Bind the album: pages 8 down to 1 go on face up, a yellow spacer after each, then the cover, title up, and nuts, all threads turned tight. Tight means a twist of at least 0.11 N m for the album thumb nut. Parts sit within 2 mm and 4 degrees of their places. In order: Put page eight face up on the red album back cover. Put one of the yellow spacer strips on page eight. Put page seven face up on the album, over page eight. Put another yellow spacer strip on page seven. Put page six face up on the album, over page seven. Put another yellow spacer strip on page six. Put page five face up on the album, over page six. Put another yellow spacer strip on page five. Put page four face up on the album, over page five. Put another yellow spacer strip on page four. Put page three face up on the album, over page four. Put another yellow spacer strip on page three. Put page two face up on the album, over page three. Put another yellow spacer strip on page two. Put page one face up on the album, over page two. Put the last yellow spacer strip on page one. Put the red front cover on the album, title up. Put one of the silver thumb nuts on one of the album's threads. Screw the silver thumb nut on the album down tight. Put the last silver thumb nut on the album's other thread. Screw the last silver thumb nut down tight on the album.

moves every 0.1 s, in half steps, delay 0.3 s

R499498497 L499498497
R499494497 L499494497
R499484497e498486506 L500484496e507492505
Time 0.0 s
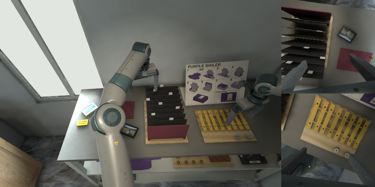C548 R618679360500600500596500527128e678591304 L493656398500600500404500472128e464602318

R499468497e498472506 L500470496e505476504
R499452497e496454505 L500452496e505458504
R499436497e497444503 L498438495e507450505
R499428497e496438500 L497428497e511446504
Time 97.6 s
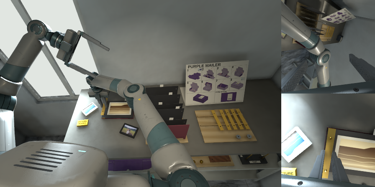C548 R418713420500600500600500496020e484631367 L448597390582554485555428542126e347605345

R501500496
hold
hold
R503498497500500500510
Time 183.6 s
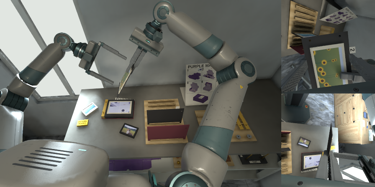C548 R478603381445581482417447516004e578591355 L468614394583553484554427541126e356612350

hold
R497498497 L500500496500500500475
hold
hold
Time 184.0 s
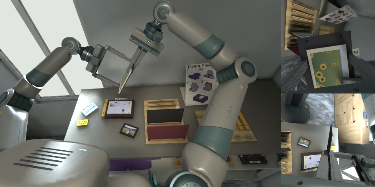C548 R478603380445581482417447516004e578591355 L472617393584553484554426541126e357613350

hold
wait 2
R497498497502500501522
hold
R499498497
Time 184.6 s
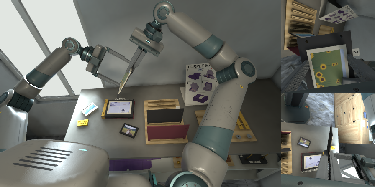C548 R478603380445581482417447516004e578591355 L472617393584552484554426541114e357613350

hold
R508486501 L491508496
R523466507 L478530496499498502500
R550442522496512499500 L464562503496488511500
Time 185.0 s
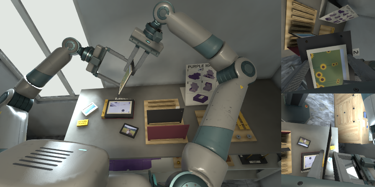C548 R478603380445581482417447516026e578591355 L472617393583553484554426541114e357613350

R579428540491532496500 L453596516488472525500e464508483
R608436560483556493500 L448624533482456540500e470486484
R631462571476580490500 L445642547478444551500e484466492
R645498574472596489500 L443654557475436559500e506458502
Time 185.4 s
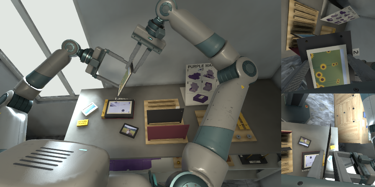C548 R481599382444581483417447517026e579590354 L470621393583554485555427542114e355615349

R651538570468604488500 L439658562473430563500e527454513
R649570559468604488500 L435660561472428564500e546456520
R643592547470600488500 L433656562472428566500
R638604537473594487500e573538434 L430654558472428566500
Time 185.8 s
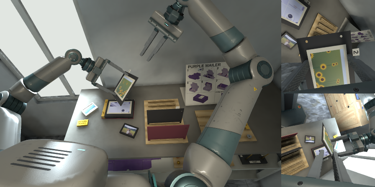C548 R503593393444583496431456557026e590586344 L461645401567574500555451567114e352610348

R633612529475588488500e569540435 L430652556474428567500
R631618522477582489500 L435646550476434561500
R627622516478578489500 L443636540479442554500
R625626510478574489500 L454624529484456541500
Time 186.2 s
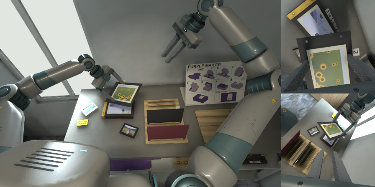C548 R523605401450586510465470589026e600591335 L453667409539592506540477589114e360606351

R624626506478572489500 L467610517489470528500
R624626502478570491500 L479596509495482517500
R624626497480570492500 L488584502e538548508
R623626493480568490500 L494564500
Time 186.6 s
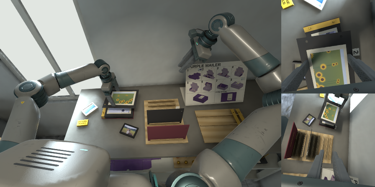C548 R543624404461590518506483598026e609598325 L444690417508600502512497599114e377609357

R624626491480566490500 L497538497500498500500
R625626489480566490500
R628624486480566490500e517528468
R630622482480566490500e514522471
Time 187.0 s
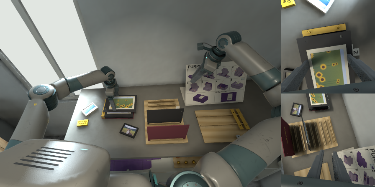C548 R566647404473594520546494589026e617607314 L441705419500600500504500600114e384617358

R631618478480568490500
R632616475482568491500
R636612472482566491500
R637608468481564493500
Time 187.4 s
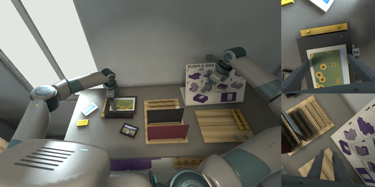C548 R586667402484597517574500567026e619611309 L441707419500600500504500600114e383618358

R641602465481560493500
R642596461484554492500
R645588458486548492500
R644584456488540493500
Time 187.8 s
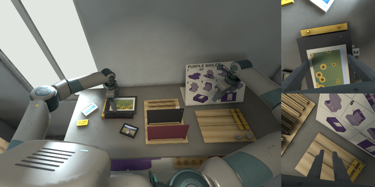C548 R607685398493599510593503537026e621615306 L441707419500600500504500600114e383618358

R640580456490534494500e493516519
R615580464493526495500
R579576475496518494500
R540562486
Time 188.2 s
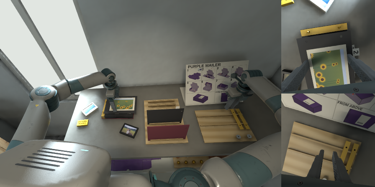C548 R627698393497600503599502514026e621617306 L441707419500600500504500600114e383618358

R516538493
hold
hold
hold
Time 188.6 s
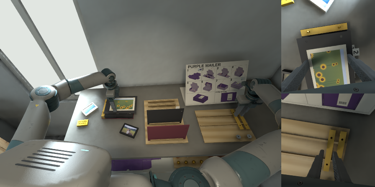C548 R642711388499600500600501502026e619620309 L441707419500600500504500600114e383618358

hold
hold
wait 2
R496494499
hold
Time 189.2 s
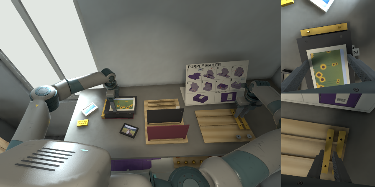C548 R643713388500600500600500501026e619621309 L441707419500600500504500600114e383618358

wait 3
R498508495e497514507 L477502499
R497520492502500501500e499518508 L456506502501500503500
R497526492e498522506 L452508502
R496524494e496514509 L461508500
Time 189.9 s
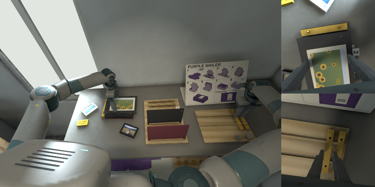C548 R643713388500600500600500501026e619621309 L441707419500600500504500600114e383618358

R498522495 L477508498
R500520496 L490512498
R499514497 L496514499
L498516499
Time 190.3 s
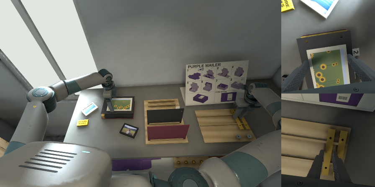C548 R642717388500600501600500501026e619623309 L435708419499600500504500600114e379619358

L499524497
L497532497
L497530497
L499518497
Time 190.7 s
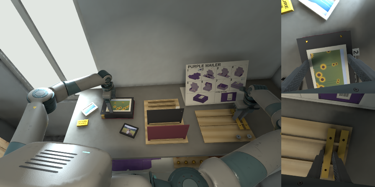C548 R643720387500600501600500501026e619624309 L434710420499600500504500600114e379621358

hold
R499496497500500500474
hold
hold
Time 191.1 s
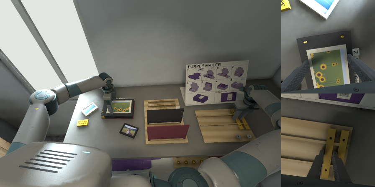C548 R642720388500600501600500501026e619624309 L434715419499600500504500600114e380624358

hold
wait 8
L497498497500500500510
L497498497500500500509
hold
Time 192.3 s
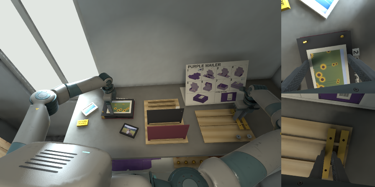C548 R643720388500600501600500501020e619624309 L434715419499600500504500600114e380624358

L499498497
hold
hold
R496472499 L499470497
R491444501 L499442497501502498500
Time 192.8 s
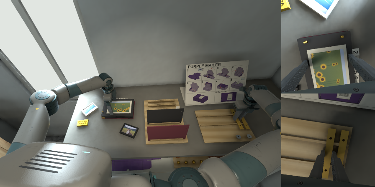C548 R643720388500600501600500501020e619624309 L434715419499600500504500600123e380624358

R470414512 L500406494502506494500e479446498
R442400522 L503384486504512489500e463434490
R410396533 L509362478509524478500e433430480
R382400542500502500500 L514348469514534469500e409434469
R362408545 L520338461516544459500e396442459
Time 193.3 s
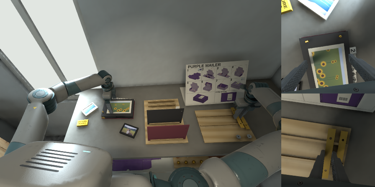C548 R642714388500600501600500501020e620622308 L434709420500600500505500600123e378620357

R349420544 L522330455519548456500
R342434541 L523328453518550453500
R336444539499502502500 L524326451518552453503
R333454537 L524324451519552452500e426488458
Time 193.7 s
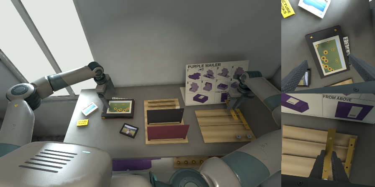C548 R623697396500600501600500500020e619617311 L437683415517598506523490597123e361607351

R331460537 L524324449519552452500e439490463
R330466534 L522324449519552452500e453494471
R328472533 L523324447521552452500e466498478
R327476531500502500500e438484587 L521324446521552452500e476500484
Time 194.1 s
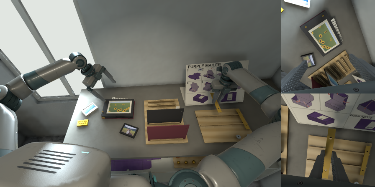C548 R598688402500600501600500499020e614615320 L441656408543590508544472586126e347603344

R327482531e430486591 L519324445518550453500
R326486528e423488592 L518324445518550453500
R326490528e417488590 L517330446518548455500
R326494528 L515356452515542461500
